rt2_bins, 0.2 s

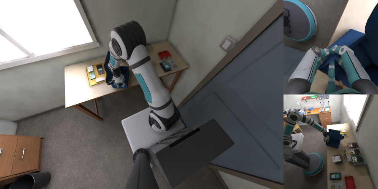R 550 116 919, 0 0 -100, 81 -59 0, 15, tips 0 -13 145, 13 -9 146, 9 13 146, -7 15 147, -13 -7 146. Base. Camera 0 160 1696, 41 -21 -89, -44 -90 0

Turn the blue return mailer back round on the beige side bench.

0 128 134 128 128 128 108 255 128 128 128 128 128 128 128 128 128 128 128 128 128 128 128 128 128 128
